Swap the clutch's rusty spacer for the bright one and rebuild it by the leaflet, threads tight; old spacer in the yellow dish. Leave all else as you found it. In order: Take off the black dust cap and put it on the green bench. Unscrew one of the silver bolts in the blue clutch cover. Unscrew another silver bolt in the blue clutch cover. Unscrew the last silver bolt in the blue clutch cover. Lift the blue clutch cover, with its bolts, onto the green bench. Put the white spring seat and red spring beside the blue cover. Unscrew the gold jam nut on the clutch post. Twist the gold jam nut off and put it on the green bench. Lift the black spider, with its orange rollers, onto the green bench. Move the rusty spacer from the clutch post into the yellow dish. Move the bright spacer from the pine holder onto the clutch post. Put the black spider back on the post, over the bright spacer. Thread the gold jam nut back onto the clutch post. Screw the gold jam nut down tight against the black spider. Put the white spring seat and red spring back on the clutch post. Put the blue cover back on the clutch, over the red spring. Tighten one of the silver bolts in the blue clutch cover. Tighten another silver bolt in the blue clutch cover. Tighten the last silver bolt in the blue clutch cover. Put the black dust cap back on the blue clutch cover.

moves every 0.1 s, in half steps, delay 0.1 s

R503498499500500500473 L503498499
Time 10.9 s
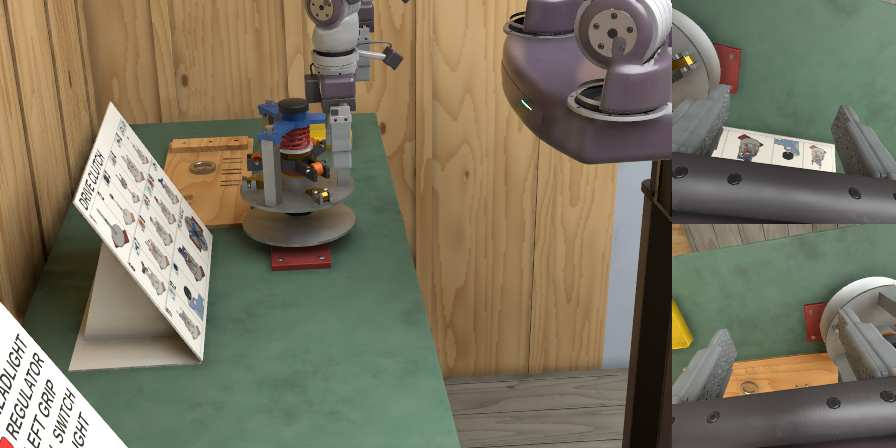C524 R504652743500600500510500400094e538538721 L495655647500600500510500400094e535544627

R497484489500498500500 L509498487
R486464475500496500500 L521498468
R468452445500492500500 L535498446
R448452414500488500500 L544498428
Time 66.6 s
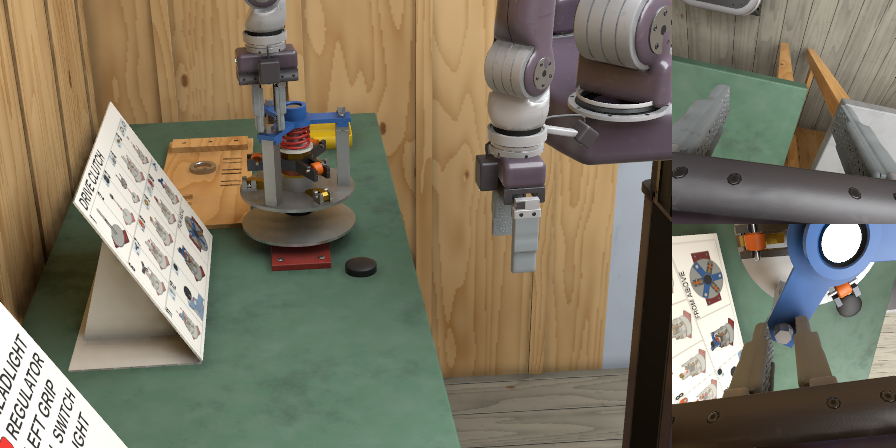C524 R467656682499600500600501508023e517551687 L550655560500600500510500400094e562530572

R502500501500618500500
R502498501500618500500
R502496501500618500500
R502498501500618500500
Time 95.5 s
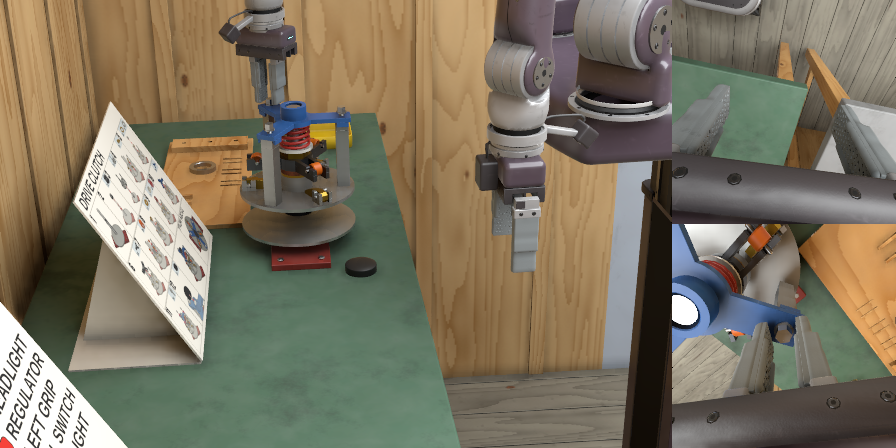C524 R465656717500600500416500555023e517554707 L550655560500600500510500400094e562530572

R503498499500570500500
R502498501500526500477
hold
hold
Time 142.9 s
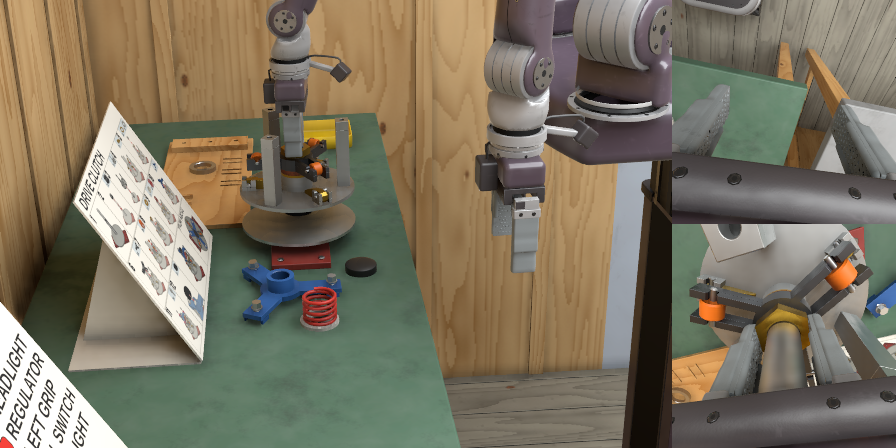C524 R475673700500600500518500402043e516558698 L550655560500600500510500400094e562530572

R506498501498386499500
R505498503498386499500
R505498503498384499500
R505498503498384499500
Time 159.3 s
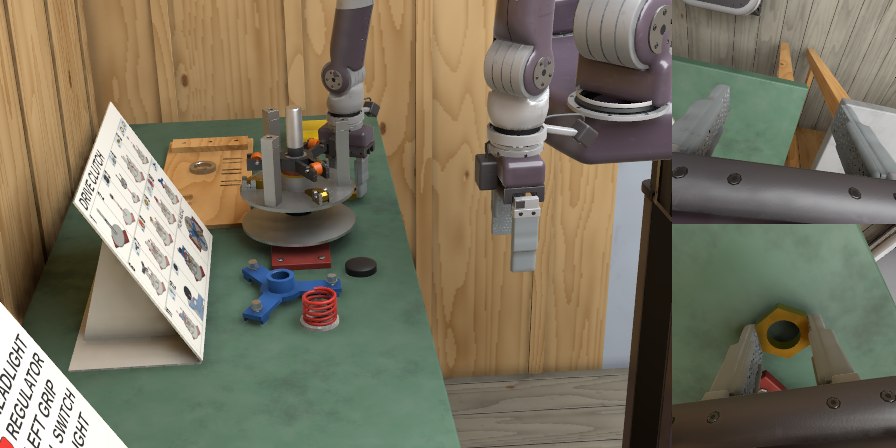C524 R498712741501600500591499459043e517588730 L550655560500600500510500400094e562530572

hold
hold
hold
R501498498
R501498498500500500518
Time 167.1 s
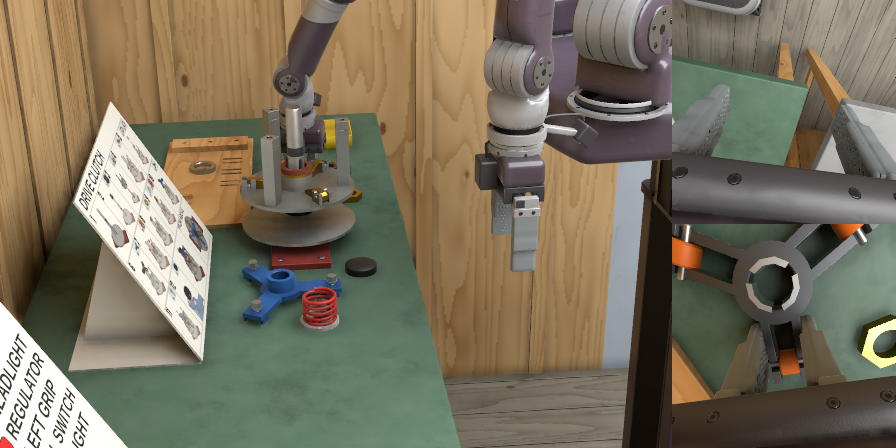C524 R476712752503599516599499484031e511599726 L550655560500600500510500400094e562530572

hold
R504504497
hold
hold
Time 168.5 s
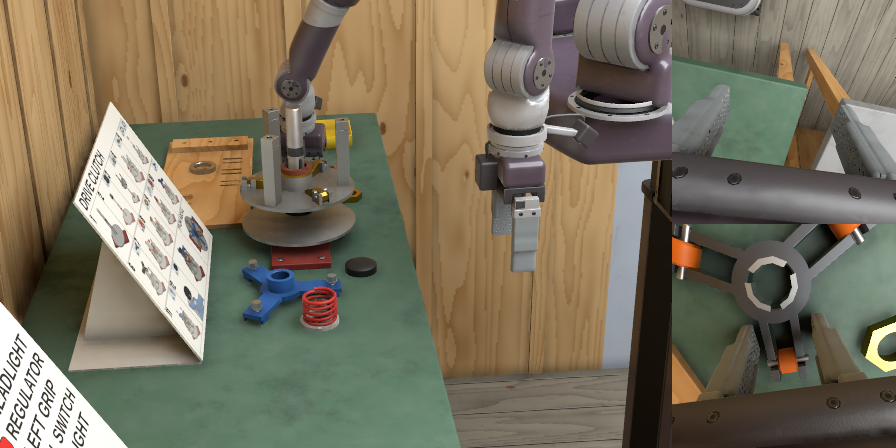C524 R476710752502599517599500484049e511594725 L550655560500600500510500400094e562530572

R498386508514478507500
R497374496520470508500
R499370479520468508500
R500374457523468508500
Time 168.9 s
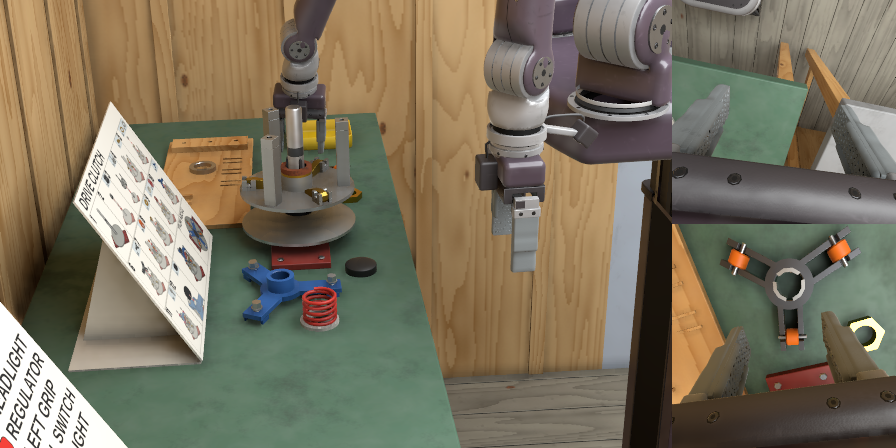C524 R475689753494596526600506499066e514576722 L550655560500600500510500400094e562530572

R500382439524470506500
R499394423524470506500
R499404411525470504500e558442420 Le498500499
R500416401526472502500
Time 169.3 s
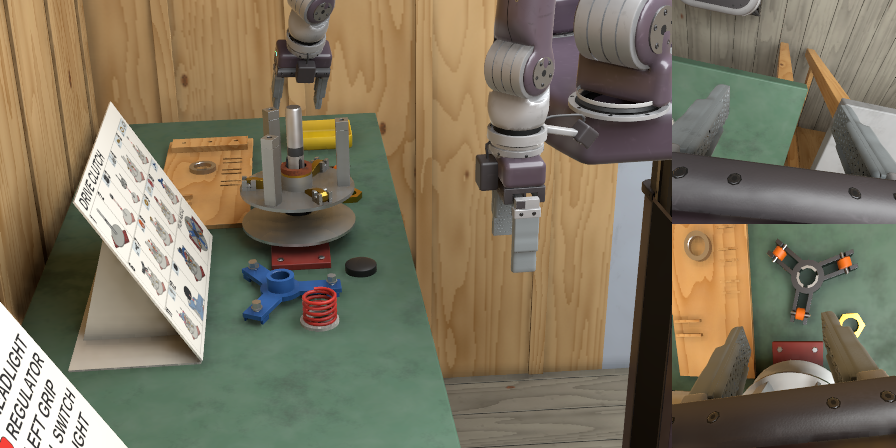C524 R475662738479589541596510526066e529554703 L550655560500600500510500400094e561530572

R500428392526472502500
R499444385528472503500
R500460387529474501500
R500486405524480501500
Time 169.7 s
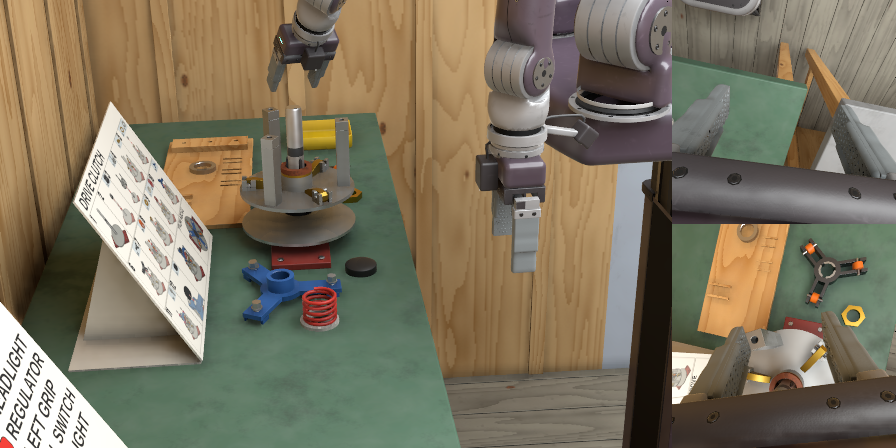C524 R474649718469580551590507544066e536549691 L550655560500600500510500400094e561530572

R500512430518484500500
R501542464509490500500
R501562489503496499500
R503574499
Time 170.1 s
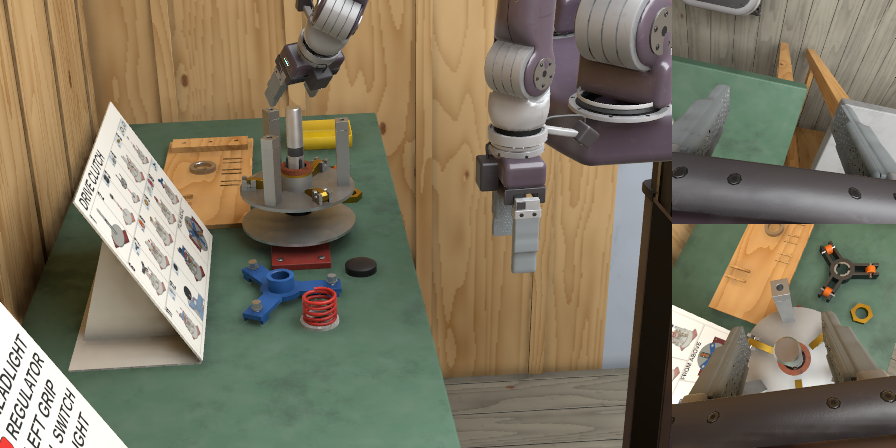C524 R474652702462572558584500555066e534556680 L550655560500600500510500400094e561530572

R504576502
R504568502
R504556502
R503532499
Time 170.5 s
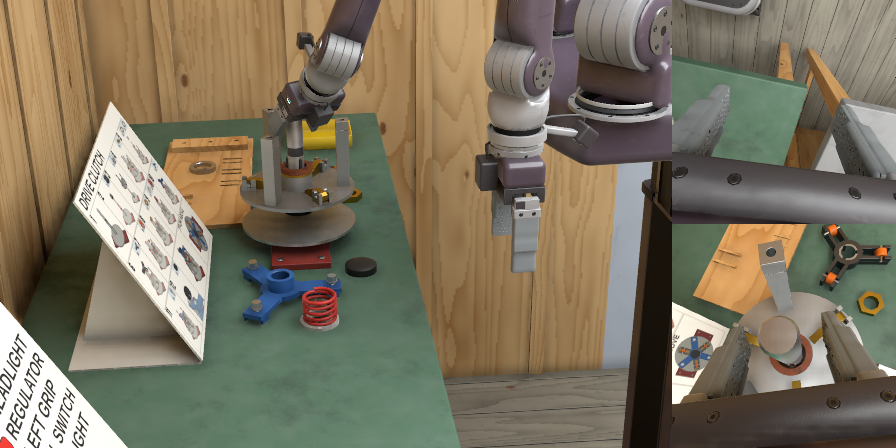C524 R474666702463572558584499555066e529565678 L550655560500600500510500400094e561530572

hold
R502500501
hold
hold
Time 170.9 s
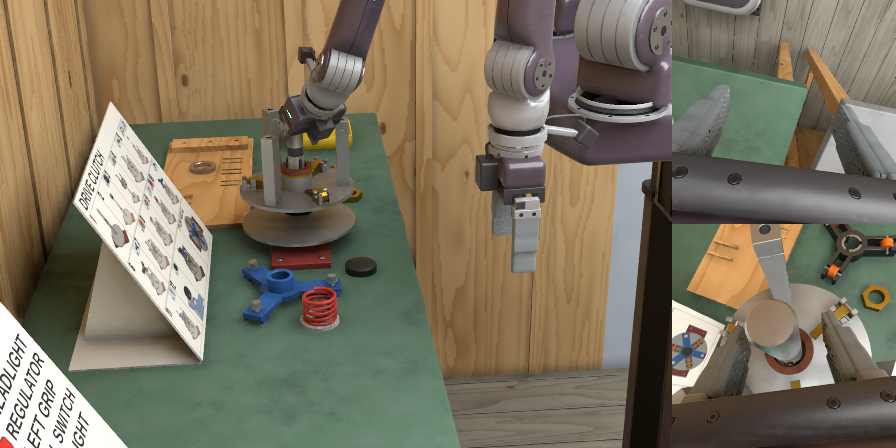C524 R474670702462572558584500555066e528568678 L550655560500600500510500400094e561530572

hold
hold
R501498503
hold
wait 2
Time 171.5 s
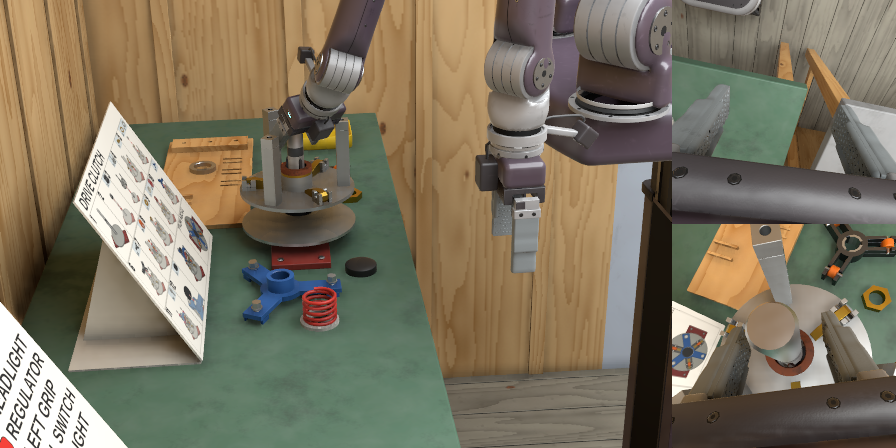C524 R474670702462572558584500555066e528568678 L550655560500600500510500400094e561530572

R503518499
R505536498499502502500
R505540498
R503534499
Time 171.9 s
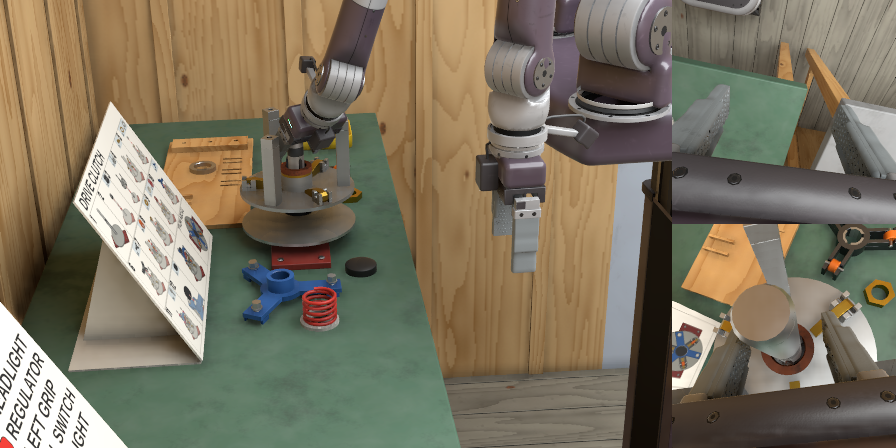C524 R474675702462572558584500554066e527572678 L550655560500600500510500400094e561530572

R502520501500500500500
hold
hold
R502498501500500500460
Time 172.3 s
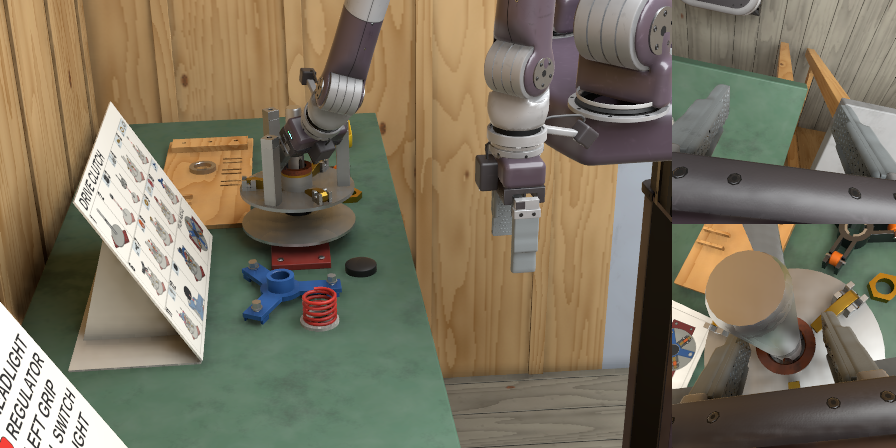C524 R474679702463572558584500554066e526576677 L550655560500600500510500400094e561530572

R502498501500500500460
R502500501500500500460
R502498501500500500490
R502498501500500500490
R502500501500500500490
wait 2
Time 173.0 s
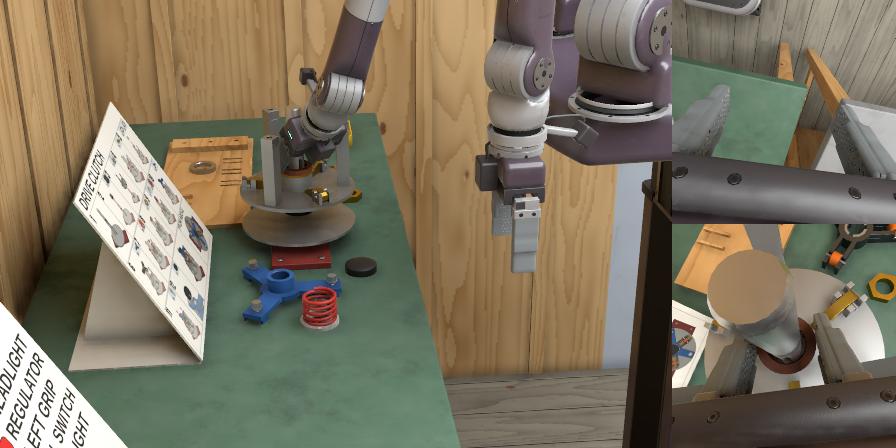C524 R474679702463572558584500554053e526576677 L550655560500600500510500400094e561530572

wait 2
R502474501
R502446501
R504418502
R503402504
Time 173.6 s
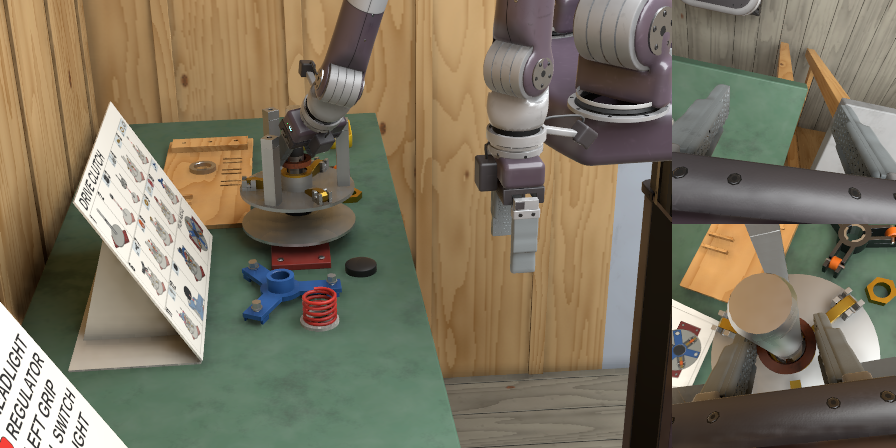C524 R474674702462572558584500554053e527571677 L549655560500600500510500400094e561530572

R501394503
R501398503
R501414503
R501436503
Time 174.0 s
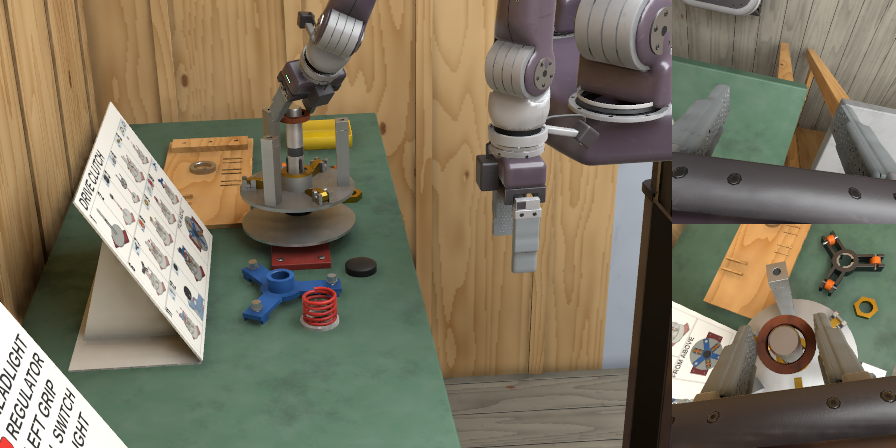C524 R475651702462572558584500554053e536552680 L550655560500600500510500400094e561530572

R501462503
hold
hold
hold
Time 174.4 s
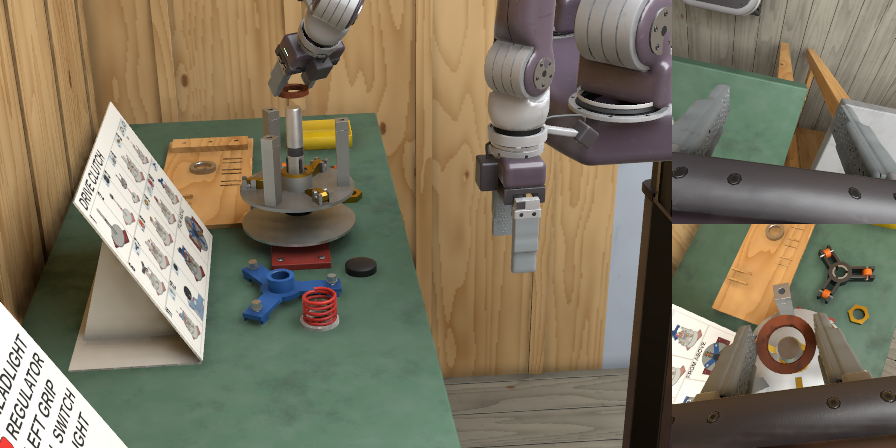C524 R475644702463572558584500554053e537549680 L550655560500600500510500400094e561530572

B503497500
B512490500
B525481500
B535473500
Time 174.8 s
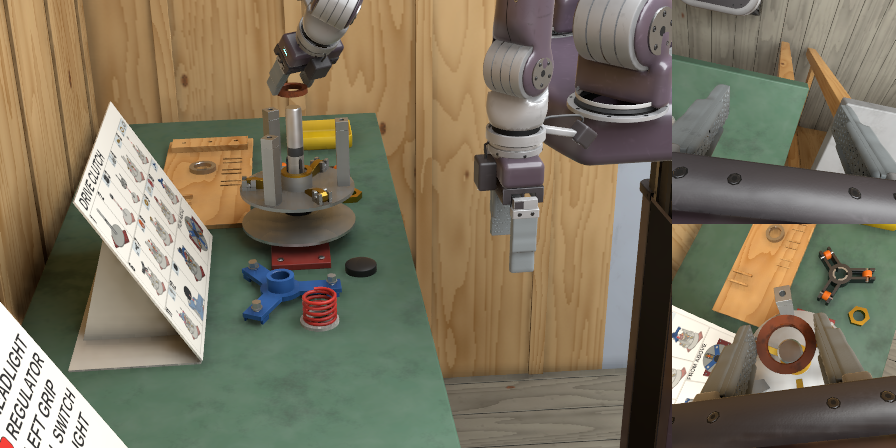C524 R474644703462572559584500554053e535549682 L549655561500600500510500400094e559530574

B541468501
B541467501
B536471500
B526479500
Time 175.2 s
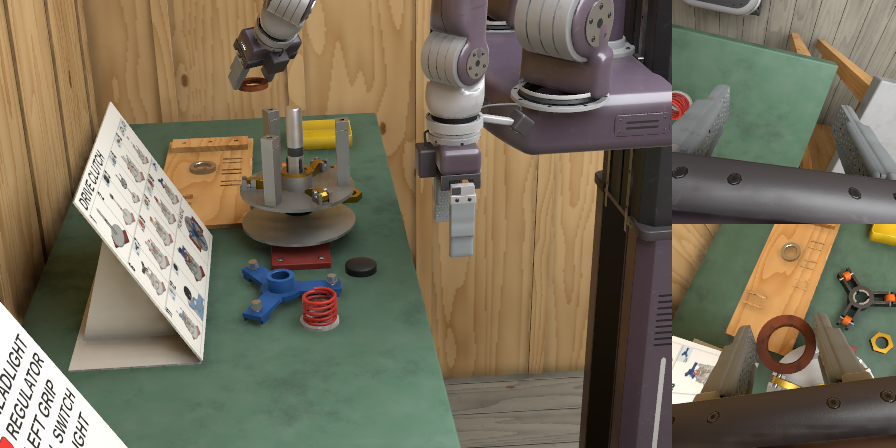C524 R454645715463572558584500554053e518549693 L530655573500600500510500400094e542530585

R514490494501500503500 B514489500
hold
hold
hold
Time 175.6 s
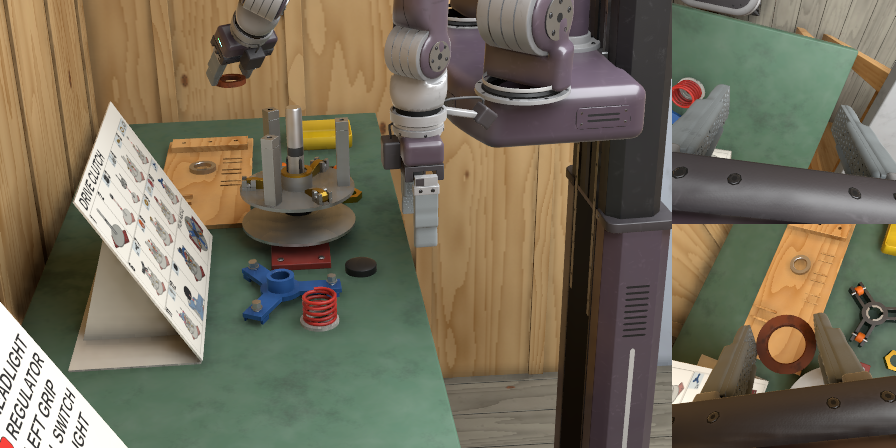C524 R447645720462572558584500554053e511548698 L522655578500600500510499400094e535530590

hold
hold
hold
hold
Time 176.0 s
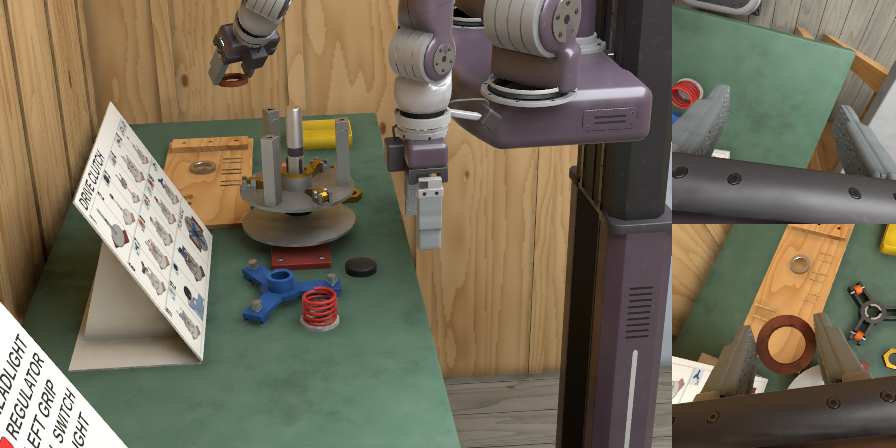C524 R447644719462572558584500554053e510549698 L523655577500600500510500400094e534530589

hold
hold
R508492520500504500500
R515490544498508499500
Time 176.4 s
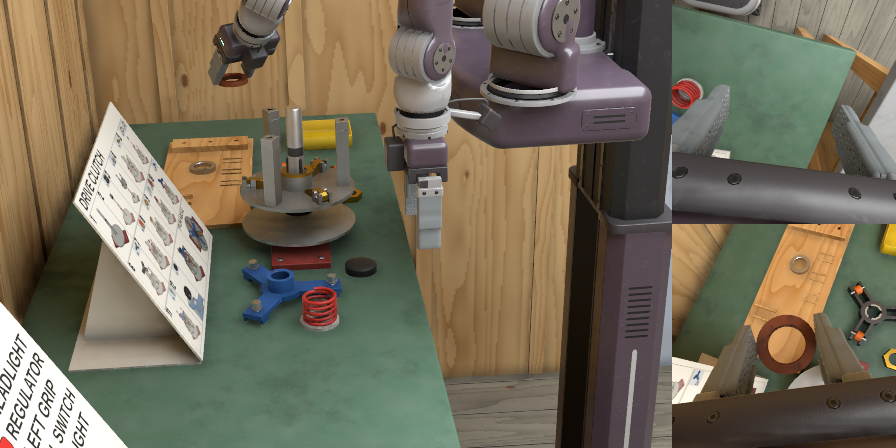C524 R448644719463572559584500554053e511548699 L523655577500600500510500400094e534530590

R527502577498512499500
R536522604498516499500
R543536617498520499500
R544544620500520500500
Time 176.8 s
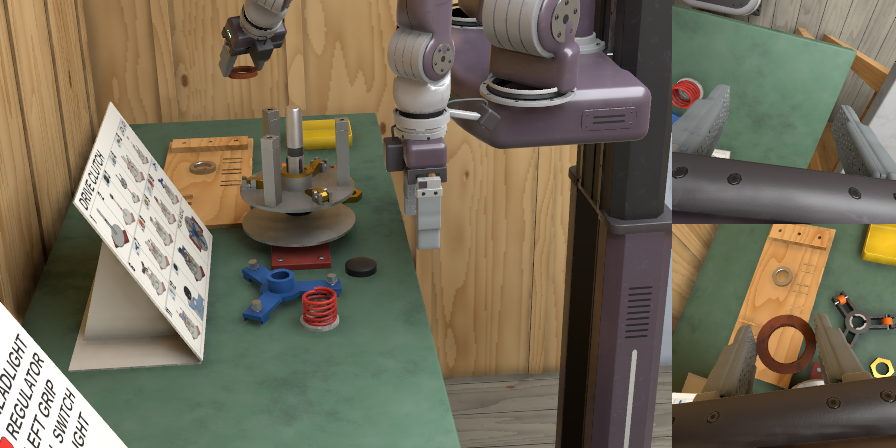C524 R452646734468573560588500547053e511548705 L523655577500600500510500400094e534530589

R544550620500520500500
R544554620500520500500
R543554617500520500500
R544556615500520500500
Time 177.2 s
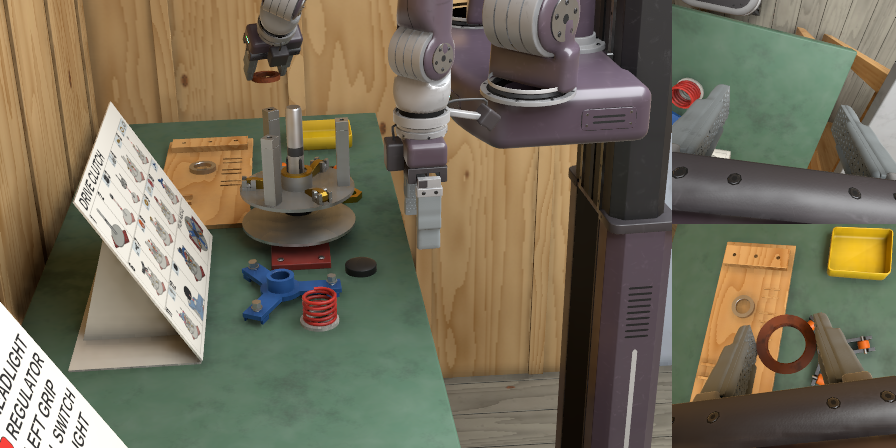C524 R462658763479574564595500532053e508557721 L523655578500600500510500400094e534530589

R544558615502520501500
R542560614502520501500
R541562612502520501500
R540562609502520501500
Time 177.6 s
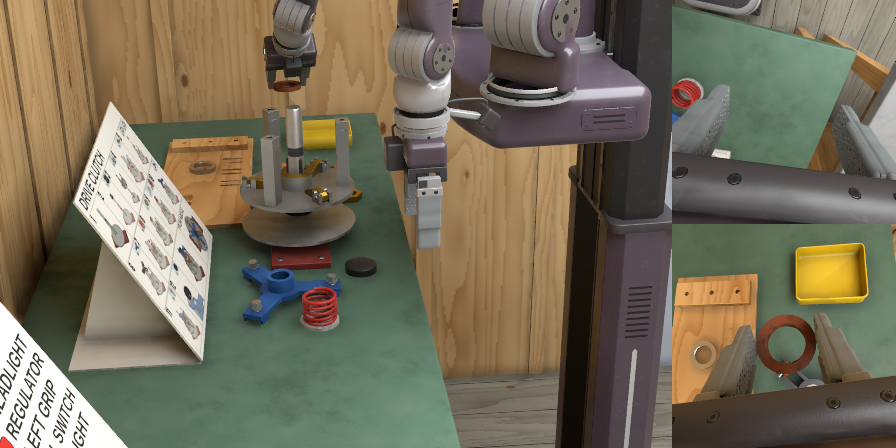C524 R469669785487574566598500519053e507566732 L523655578500600500510500400094e534530589

R538564608504520500500
R538568608504520500500
R539572604504518502500
R536572595504518502500
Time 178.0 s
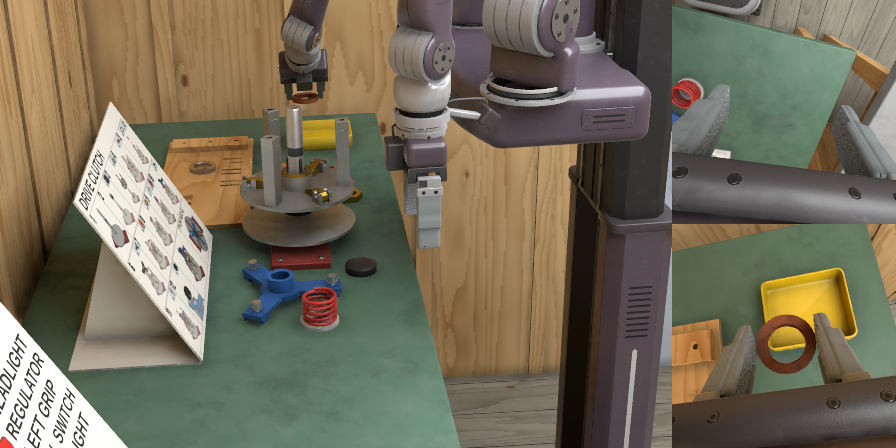C524 R477684809498573568600499503053e506582748 L523655578500600500510500400094e534530589

R527564568504514502500
R517552541503510499500
R507526517
R503506504502500501500
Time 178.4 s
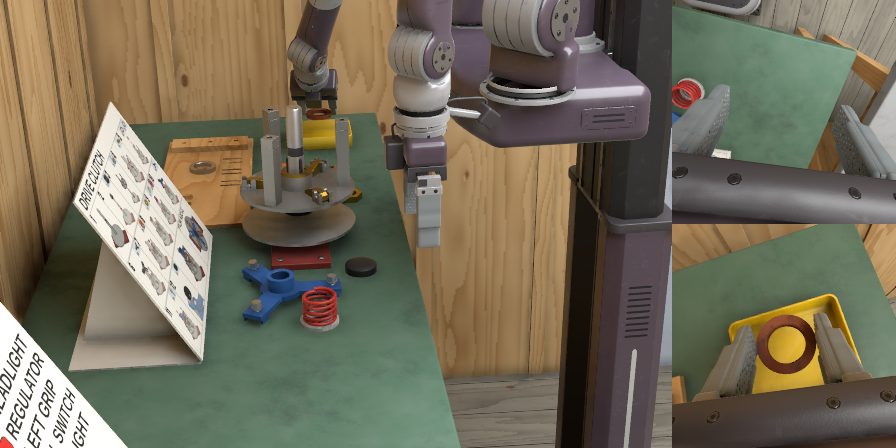C524 R483698825505573569600500492053e506598758 L523654578500600500510500400094e534530590

hold
hold
hold
hold
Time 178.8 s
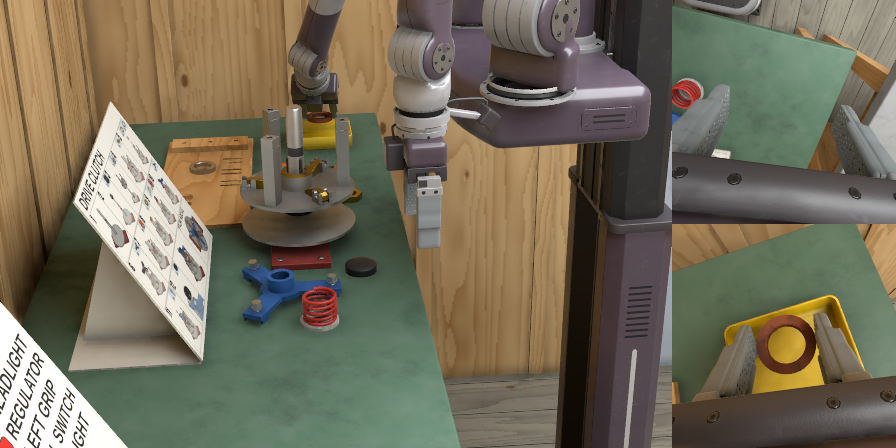C524 R483699825505572569600500492053e507600758 L523655578500600500510500400094e534530590

hold
R501496498
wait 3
R505512496
R506526492500502500500
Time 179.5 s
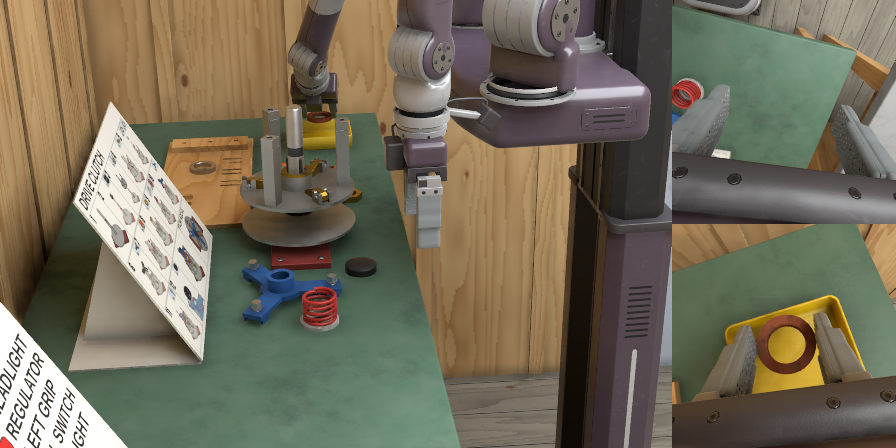C524 R483699825505572569600500492053e507600758 L523655578500600500510500400094e534530590

R505536494
R504538497
R502536496
R502526496
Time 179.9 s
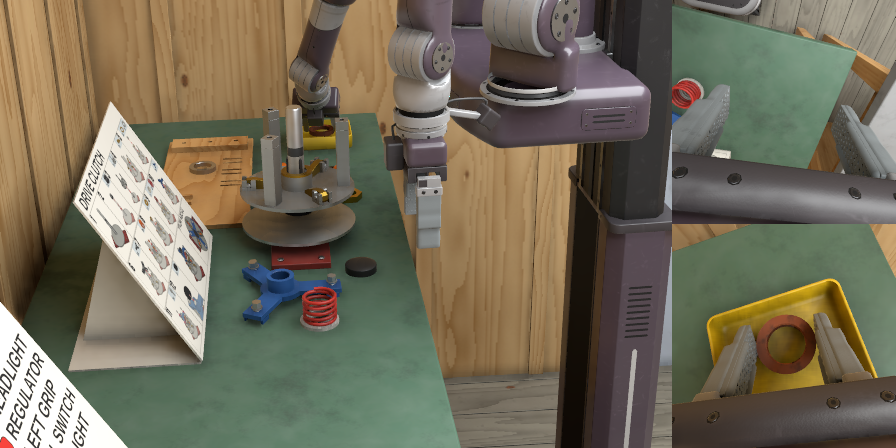C524 R483709824506572569600500491053e506609758 L523655578500600500510500400094e534530590

R501512498
hold
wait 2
R501498498
R501498498500500500510
